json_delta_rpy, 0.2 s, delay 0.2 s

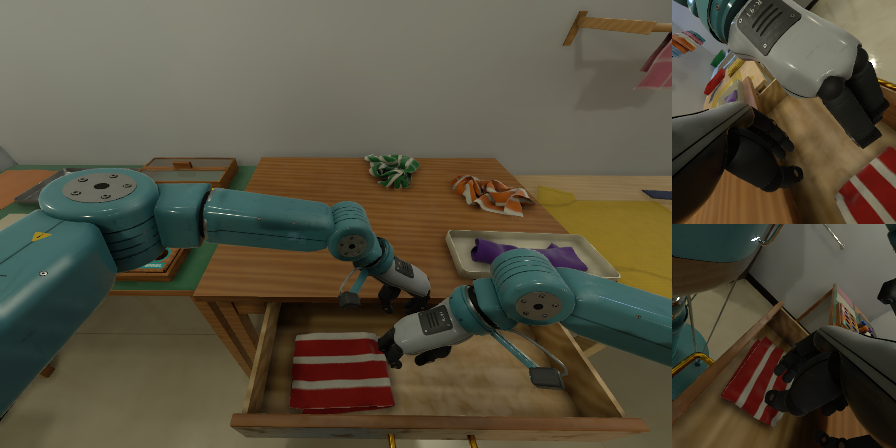R 332 -122 862, 0 1 -100, 1 100 1, 22, tips 15 28 124, 21 65 126, 4 65 125. L 423 -123 864, 0 -1 -100, 0 100 -1, 22, tips 15 -28 125, 21 -65 126, 4 -65 126. Base. Head 0 42. Camera 176 0 1308, 74 0 -67, 0 -100 0

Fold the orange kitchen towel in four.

{"base": {"forward": 0.0, "left": -23.4, "turn_left": 0.0}}
